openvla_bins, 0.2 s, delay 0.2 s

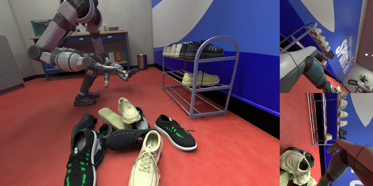R -157 -73 846, 45 75 -49, 89 -34 30, 119, tips 21 -14 152, 30 130 154, 6 130 154. L -96 -224 1408, -7 29 -95, -89 41 19, 119, tips 21 13 152, 30 -130 154, 6 -130 154. Camera 501, -8 -94 -33

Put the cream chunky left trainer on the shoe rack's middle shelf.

129 134 131 128 128 128 255 128 128 128 128 128 128 128 128 128 129 134 130 128 128 128 255 128 128 128 128 128 128 128 128 128
